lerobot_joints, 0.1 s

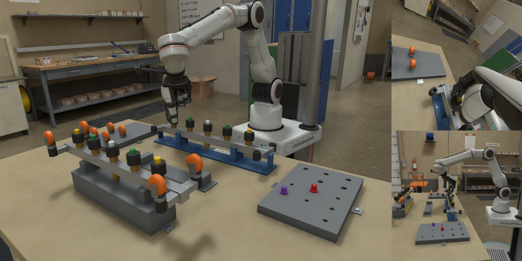R joints -9 21 88 -68 120 94, 562 -35 104, 0 -1 -100, -55 -84 1, 20, tips 14 48 175, 35 85 177, 10 93 179, -14 61 80, -31 59 73. Torso joints 404. Base. Camera 1085 815 402, -56 -76 -33, -79 61 -5
{"j1.pos": -9.2, "j2.pos": 20.8, "j3.pos": 88.1, "j4.pos": -68.1, "j5.pos": 120.3, "j6.pos": 94.0, "grip.pos": 14, "thumb_x.pos": 14.2, "thumb_y.pos": 48.0, "thumb_z.pos": 175.0, "index_x.pos": 34.6, "index_y.pos": 85.2, "index_z.pos": 177.0, "middle_x.pos": 9.7, "middle_y.pos": 92.8, "middle_z.pos": 178.8, "ring_x.pos": -14.4, "ring_y.pos": 61.4, "ring_z.pos": 79.6, "little_x.pos": -31.1, "little_y.pos": 59.0, "little_z.pos": 72.5, "t1.pos": 403.5, "forward.pos": 0.0, "left.pos": 0.0, "turn_left.pos": 0.0}

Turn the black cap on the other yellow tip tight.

{"j1.pos": -9.2, "j2.pos": 20.9, "j3.pos": 88.0, "j4.pos": -68.1, "j5.pos": 120.7, "j6.pos": 93.9, "grip.pos": 4, "thumb_x.pos": 22.2, "thumb_y.pos": 60.9, "thumb_z.pos": 171.0, "index_x.pos": 32.6, "index_y.pos": 79.7, "index_z.pos": 175.0, "middle_x.pos": 8.7, "middle_y.pos": 82.8, "middle_z.pos": 174.8, "ring_x.pos": -14.9, "ring_y.pos": 61.3, "ring_z.pos": 79.6, "little_x.pos": -30.1, "little_y.pos": 58.5, "little_z.pos": 73.2, "t1.pos": 403.5, "forward.pos": -0.1, "left.pos": -0.2, "turn_left.pos": 0.0}
